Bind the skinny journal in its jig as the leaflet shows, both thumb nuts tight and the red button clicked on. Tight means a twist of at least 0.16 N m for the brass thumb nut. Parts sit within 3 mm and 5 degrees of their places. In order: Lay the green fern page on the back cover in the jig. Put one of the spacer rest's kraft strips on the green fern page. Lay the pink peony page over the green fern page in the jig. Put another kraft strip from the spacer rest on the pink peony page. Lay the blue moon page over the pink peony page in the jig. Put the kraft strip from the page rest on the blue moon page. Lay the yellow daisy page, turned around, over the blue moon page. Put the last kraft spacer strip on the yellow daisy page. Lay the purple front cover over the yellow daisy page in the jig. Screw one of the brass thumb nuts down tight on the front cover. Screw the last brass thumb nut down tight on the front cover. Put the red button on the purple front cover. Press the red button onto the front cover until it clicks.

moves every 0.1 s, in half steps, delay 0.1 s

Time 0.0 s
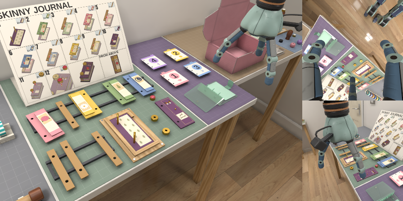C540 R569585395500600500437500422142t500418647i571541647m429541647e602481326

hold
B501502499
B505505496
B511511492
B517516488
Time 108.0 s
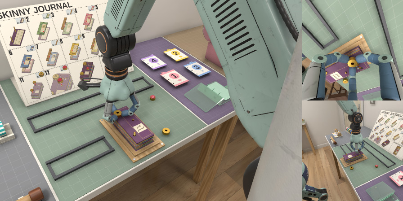C540 R484634390501600500551500586019t500482632i515508632m485509632e513501348

R500500500502620501500
R500500500502620501500
R500500500502620501500
R500500500500618500500
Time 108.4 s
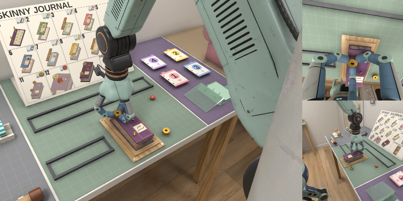C540 R484634390500600500599500513019t500482632i515508632m485509632e513501348

R500500500500620500500
R500500500502612501500t500502499i496499499m503497498
R500500500502570501500t500501499i499500499m501499499
R500500500500528500500t500499500i501500500m499501500
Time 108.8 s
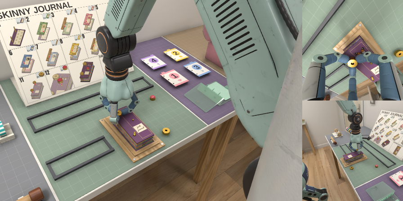C540 R484634390500600500577500436019t500482632i516508632m485509632e513501348

Rt500497500i503502500m497502500
R500500500500492500500t500495500i504502500m496502500
R500500500500450500500
R500500500498404499500i502502500m497501500
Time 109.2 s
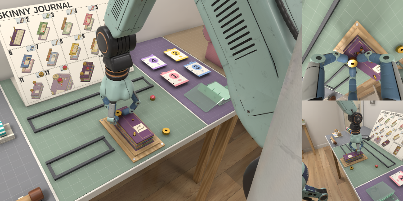C540 R484634390500600500578500437026t500478632i519509632m482511632e513501348

R500500500498384499500
R500500500500382500500
R500500500500380500500
R500500500500380500500i500501500
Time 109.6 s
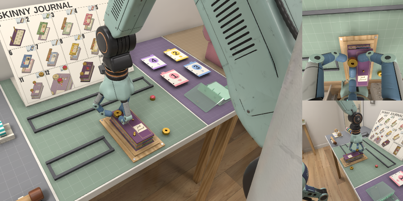C540 R484634390500600500598500517030t500477632i520511632m480511632e513501348

R500500500498380499500
R500500500498378499500
R500500500498380499500
R500500500500382500500
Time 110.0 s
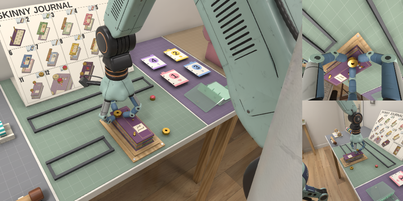C540 R484634390501600500547500588030t500477632i520512632m480511632e513501348

R500500500500380500500
R500500500498378499500
R500500500498378499500
R500500500500380500500
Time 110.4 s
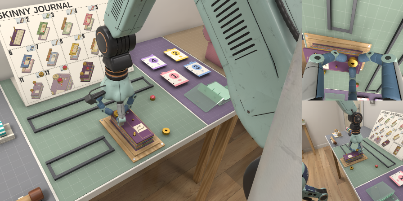C540 R484634390501600500461500592030t500477632i520512632m480511632e513501348

R500500500500380500500
R500500500498382499500
R500500500498380499500
R500500500500380500500
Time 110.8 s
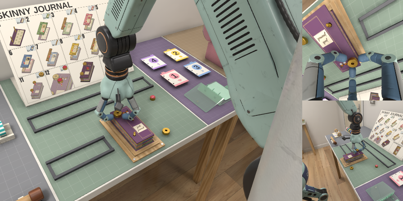C540 R484634390500600500404500526030t500477632i520512632m480511632e513501348

R500500500500380500500
R500500500498380499500
R500500500498382499500
R500500500500380500500
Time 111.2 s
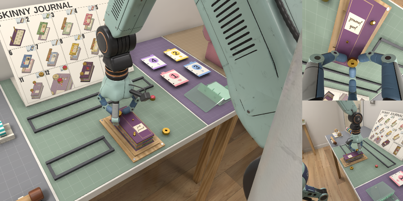C540 R484634390500600500419500441030t500477632i520512632m480511632e513501348

R500500500500380500500
R500500500500380500500t500505500i496497500m504498500
R500500500500380500500
R500500500500390500500
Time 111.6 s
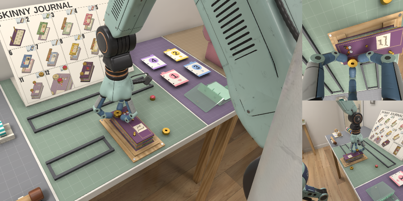C540 R484634390500600500496500400027t500479632i518511632m481511632e513501348

R500500500500430500500t500503500i496498500m504498500
Rt500503500i496498500m504498500
R500500500500496500500t500498500i500501500m502499500
Rt500500499i498498498m502499498
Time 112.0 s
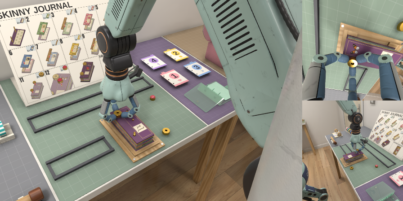C540 R484634390500600500538500407020t500482633i515509633m484509633e513501348

R500500500500508500500t500502498i495496496m505497496
R500500500500550500500i496497497m503498497
R500500500500596500500t500501499i497499498m502499498
R500500500500616500500t500501499i496500498m502499499
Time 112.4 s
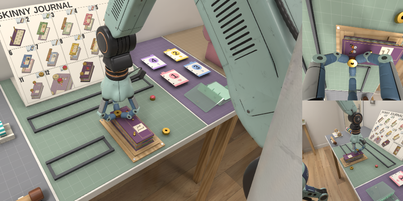C540 R484634390500600500513500401019t500481632i515508632m485508632e513501348

R500500500502618501500t500502499i496499498m503498498
R500500500502622501500i495499498
R500500500500620500500t500503499m504497498
R500500500500620500500
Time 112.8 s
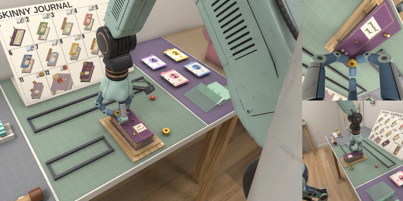C540 R484635390500600500431500428019t500481632i515508632m485509632e513501348

R500500500500618500500
R500500500500620500500
R501500498500620500500
R501500498502620501500
